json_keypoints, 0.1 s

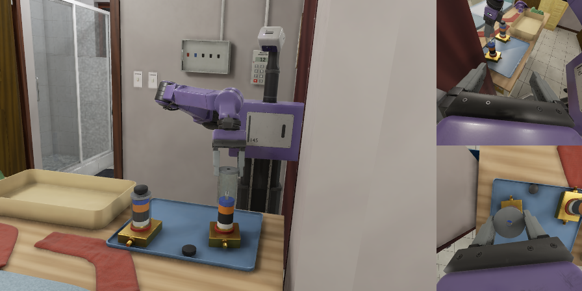R 604 -156 224, 33 5 -94, 16 -99 0, 60. L 392 130 338, 26 -83 -49, -97 -24 -9, 94. Base. Camera 1495 -147 521, -97 -5 -24, -6 100 5
{"right": {"points": [564.1, -163.0, 336.5, 597.6, -117.2, 223.5, 610.7, -195.6, 223.5]}, "left": {"points": [361.4, 230.2, 397.0, 337.0, 116.4, 333.0, 447.1, 144.1, 343.4]}, "base": [0.0, 0.0, 0.000]}

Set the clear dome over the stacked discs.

{"right": {"points": [564.6, -164.0, 302.2, 598.0, -118.2, 189.5, 610.8, -194.9, 188.9]}, "left": {"points": [361.2, 230.1, 397.2, 336.8, 116.2, 333.1, 446.9, 143.9, 343.6]}}
